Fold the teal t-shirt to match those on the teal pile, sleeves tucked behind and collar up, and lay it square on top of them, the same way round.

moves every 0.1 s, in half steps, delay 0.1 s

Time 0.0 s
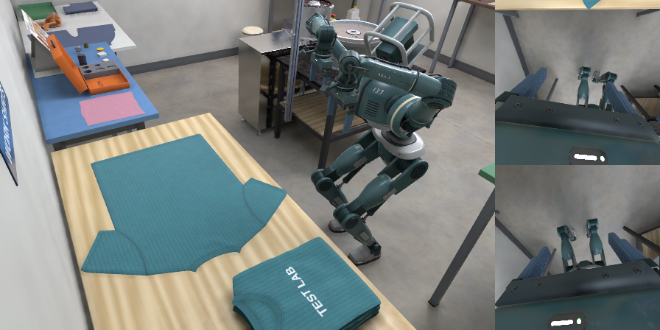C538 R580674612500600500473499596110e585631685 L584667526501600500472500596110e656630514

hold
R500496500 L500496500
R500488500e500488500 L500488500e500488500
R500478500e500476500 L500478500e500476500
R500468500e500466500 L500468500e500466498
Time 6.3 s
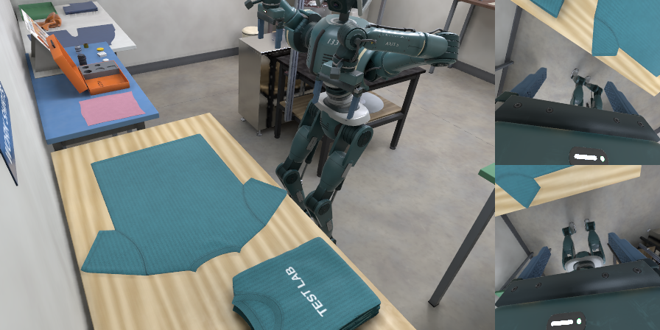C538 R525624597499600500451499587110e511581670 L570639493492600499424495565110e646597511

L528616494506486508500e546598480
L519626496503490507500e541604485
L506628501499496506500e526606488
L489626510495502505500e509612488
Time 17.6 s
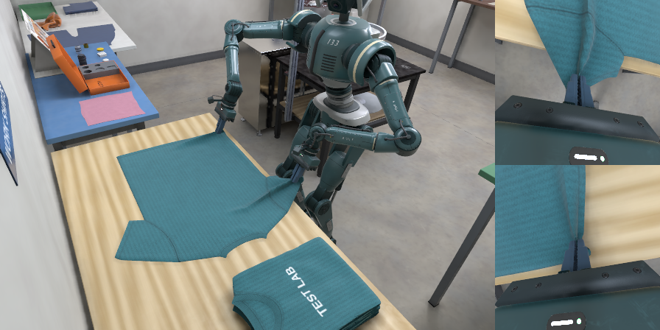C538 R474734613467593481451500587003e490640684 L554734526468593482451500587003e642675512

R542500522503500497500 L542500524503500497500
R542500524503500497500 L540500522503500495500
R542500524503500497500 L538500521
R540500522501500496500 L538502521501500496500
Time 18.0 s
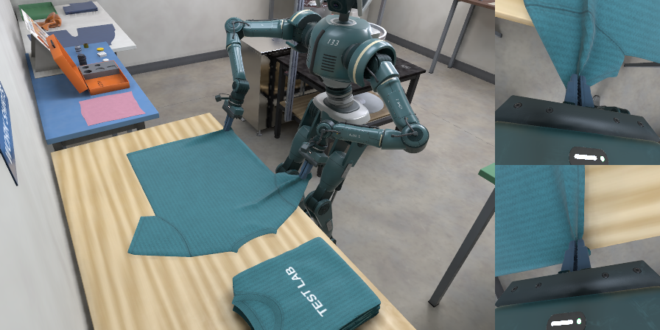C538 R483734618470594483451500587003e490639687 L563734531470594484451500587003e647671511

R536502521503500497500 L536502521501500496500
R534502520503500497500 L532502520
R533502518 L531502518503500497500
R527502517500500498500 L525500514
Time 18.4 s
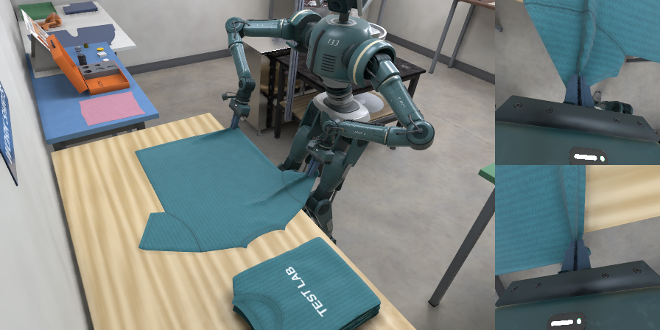C538 R491734622472595485451500587003e491640690 L571734536472595484451500587003e651668511

R516502510 L517500508
R505500503 L505500503
hold
hold
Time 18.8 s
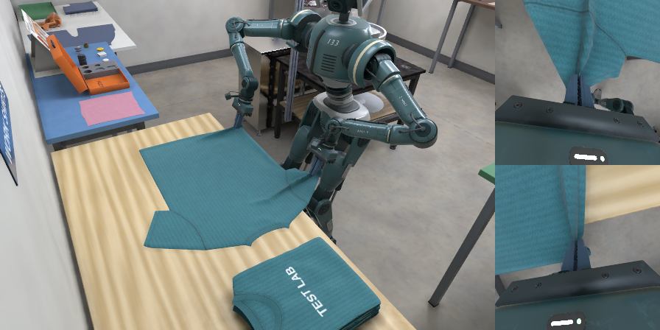C538 R494734624473595485451500587003e491640692 L574734537473595485451500587003e653666511

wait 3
R496496499503500497500 L497488497501500496500
R495492497506500493500e499494498 L495476497504500493500
R495490497507500489500e500498500 L493468496504500491500
R497490497507500487500e500496502 L493464496507500489500
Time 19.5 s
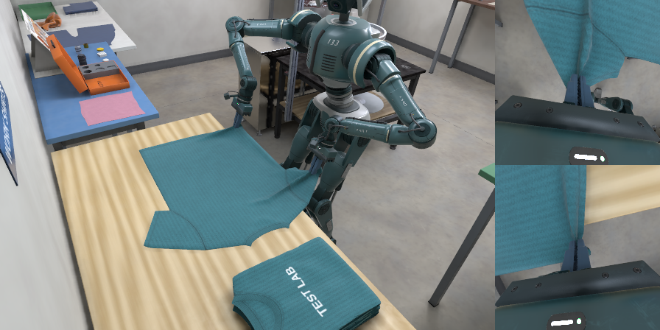C538 R493733623475596486451500587003e491639692 L573732537476596486451500587003e652666510

R497486497507500487500e499494496 L491462494507500487500
R495484497508498485500e498488491 L488462491507500487500
R493484496508498483500 L484458490507500487500
R491484494508500483500 L482456490508500485500
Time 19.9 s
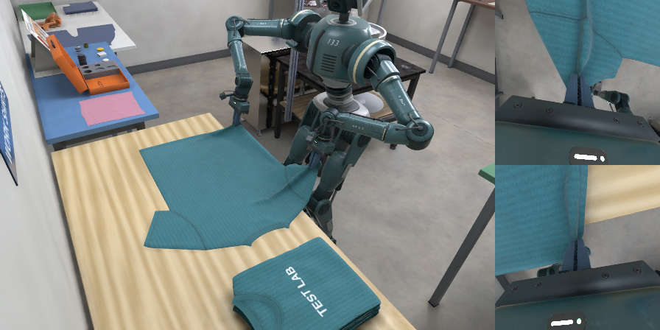C538 R493730623485599492451500587003e491638691 L571723535484598491451500587003e647666508

R489484493510500484500 L478454487508502483500
R489484493510500482500 L475454486510500484500
R487484493510500482500 L469456482510500484500
R487486493510500482500 L467458482508500481500e435498489
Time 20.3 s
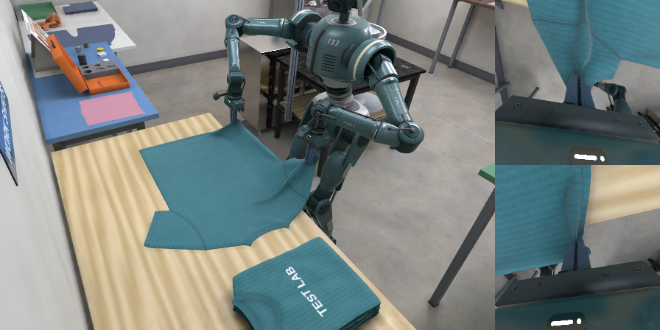C538 R490727622498600499451500587003e490636688 L566713533495600498451500587003e637668507

R486486491511500480500 L464458479508500481500e432480484
R486486491511500480500 L458460478510500482500e432470484
R484488490511500480500 L456466475510500482500e431468488
R483490492511500480500 L456470475510500482500e432466490
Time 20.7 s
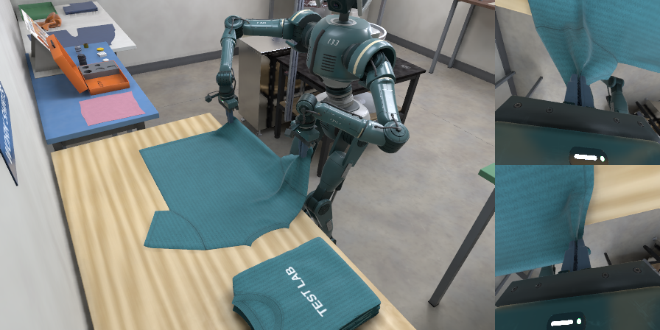C538 R487724620512599507451500587003e490636683 L558704528509599505451500587003e623665504

R483492492511500480500 L455474475510502484500e436462493
R484492490512500482500 L453476474510502484500e435460497
R484494490510500482500 L453482474508500483500e436460501
R484496490510498482500 L455488475508500483500e437460506
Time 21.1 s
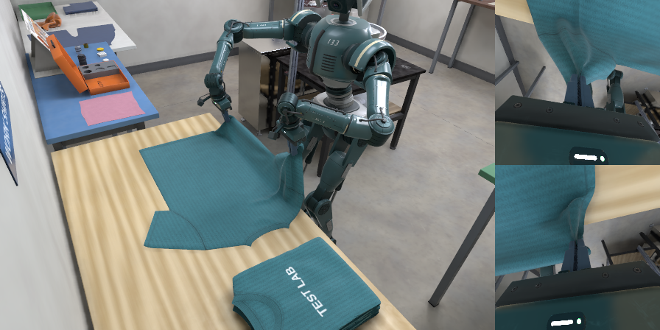C538 R483722618527595515451500587003e489638675 L548699523522597513451499587003e608657503

R485498492510500482500 L456490475508500485500e438464510
R485498492510500484500 L458494476508500485500e437470516
R485500492508500485500 L460498476507500487500e440474519
R487500493507500487500 L464500479507500487500e439476523
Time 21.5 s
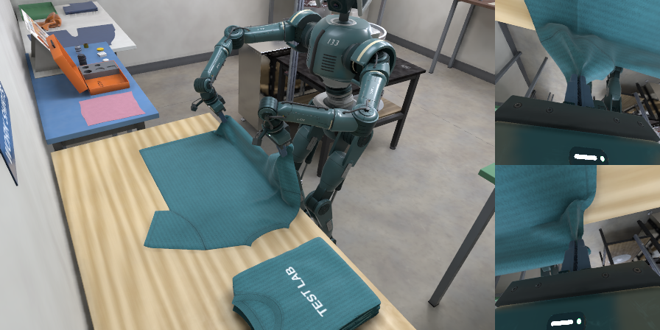C538 R480721616539589522451500587003e490642665 L538696517534592519451500587003e595650505

R489500493509500488500 L467502482505500489500e445474524
R489500493507500489500 L469504484504500491500e447474526
R491502494507500489500 L473504485504500491500e448484531
R493502496506500491500 L478504487504500493500e456488529
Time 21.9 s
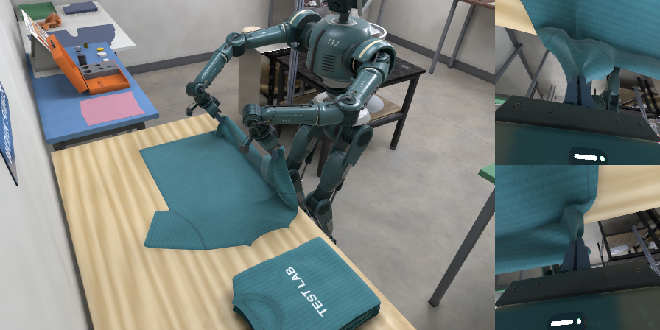C538 R477721614547584527451500587003e493646655 L531697513541588524451500587003e582644510

L487504493e469490517
hold
L500500500500500500500
hold
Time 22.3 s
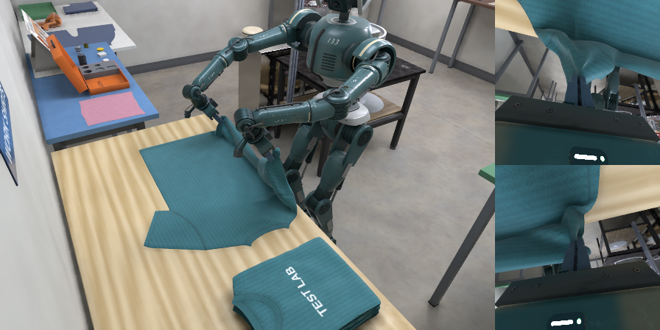C538 R476721614551581529451500587003e495649650 L528697511544586525451500587003e576642515

hold
hold
hold
hold
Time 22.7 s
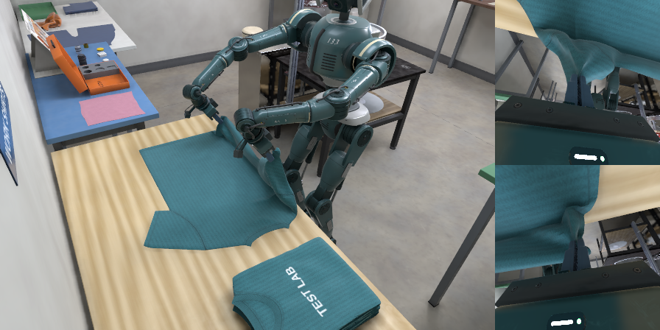C538 R476721614551581529451499587003e495649650 L528697511544586525450500587003e576642515

hold
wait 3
R500500500500500498500
hold
L502500500
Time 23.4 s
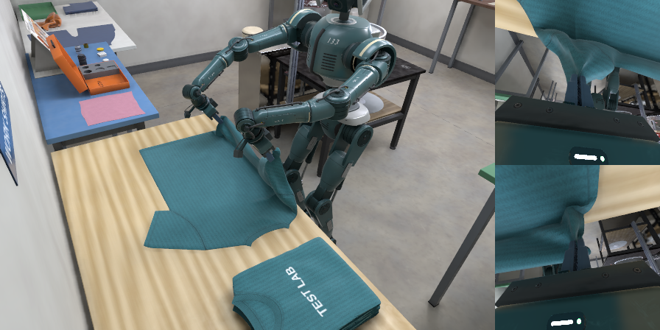C538 R476721614551581529451500587003e495649650 L528697511544586525450500587003e576642515

R502500500
R503500503 L503500503 B502500500
R505500503 L505500503 B503500500
R505500503 L505500503 B504500500
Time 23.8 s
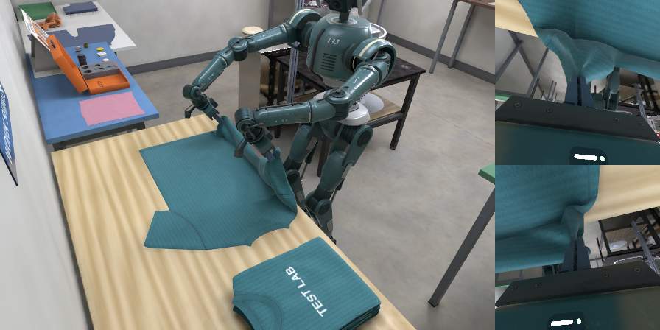C538 R477721614551581529451500587003e495649650 L528697512544586525451500587003e576643514

R507500504 L507500504 B504500500
R507500504 L507500504 B505500500
R509500506 L509500504 B506500500
R511500507 L511500507 B506500500
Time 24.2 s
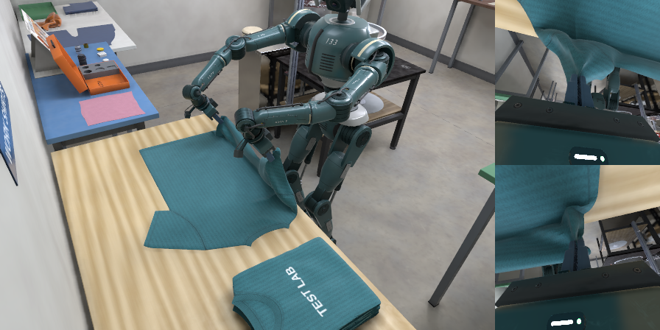C538 R477721614551581529451500587003e492648652 L528697511544586525451500587003e577643512

R513500507 L513500507 B507500500
R514500509 L515500508 B508500500
R514500509 L515500508 B509500500
R515500508 L514500509 B510500500
